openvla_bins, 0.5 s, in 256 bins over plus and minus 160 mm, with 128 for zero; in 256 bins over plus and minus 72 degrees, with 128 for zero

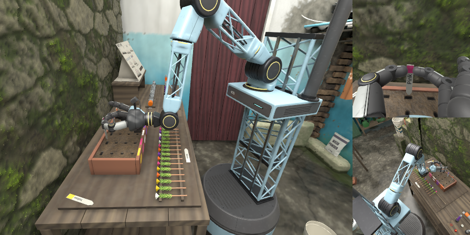R -307 11 753, -100 3 -6, -6 -45 89, 11, tips 0 -20 158, 30 115 164, 0 13 160, -30 116 164. Camera 553, 4 -89 -44

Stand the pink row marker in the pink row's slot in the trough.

125 158 142 128 128 128 12 128 128 128 128 128 128 128 128 128 128 128 128
